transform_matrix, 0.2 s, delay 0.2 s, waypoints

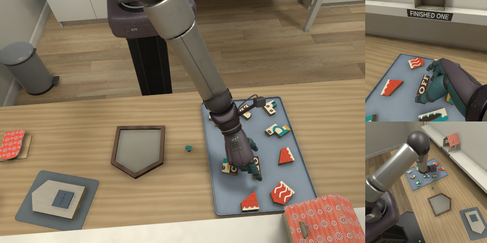R 588 260 48, 12 53 -84, 97 -22 0, 56, tips 15 -2 125, 15 95 125, 6 44 74, -10 40 66, -22 39 60. Base. Camera 856 9 750, -55 7 -83, 19 98 -4
matrix: 0.189 0.974 0.122 0.588 0.818 -0.225 0.530 0.260 0.544 -0.001 -0.839 0.048; gripper: 0.056; thumb: 0.015 -0.002 0.125; index: 0.015 0.095 0.125; middle: 0.006 0.044 0.074; ring: -0.010 0.040 0.066; little: -0.022 0.039 0.060
base: 0.000 0.000 0.000

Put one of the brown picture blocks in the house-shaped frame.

matrix: 0.182 0.975 0.128 0.587 0.821 -0.222 0.526 0.260 0.542 0.009 -0.841 0.024; little: -0.021 0.039 0.059
